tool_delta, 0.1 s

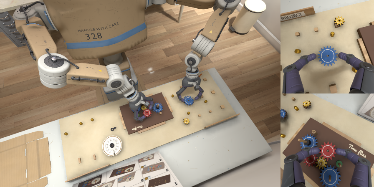R 26 781 273, 47 85 -25, -61 10 -79, 38, tips 0 -27 130, 0 28 131. L 252 792 352, 7 87 -49, -99 0 -14, 57, tips 0 37 137, 0 -37 137. Base. Camera 1651, -2 90 44, 100 2 0

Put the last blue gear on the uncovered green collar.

R496501507500500500485t500509495i500487495 L495500508500500500499t500499499i500502497 B500500500
